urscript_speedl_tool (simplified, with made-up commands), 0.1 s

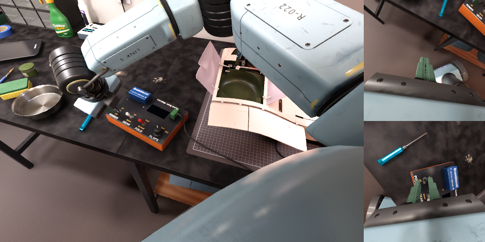R -205 391 381, -2 90 44, 49 -37 79, 20. L -358 321 137, -6 90 42, 100 9 -4, 0. Camera 1320, 0 77 64, 100 0 0

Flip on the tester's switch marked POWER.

right: speedl(in_tool([-0.008, -0.003, 0.038, 0.01, 0.01, -0.04]), a=5)
right: rq_move(209)
left: speedl(in_tool([0.000, 0.000, 0.000, 0.00, 0.00, 0.00]), a=5)
left: rq_move(243)
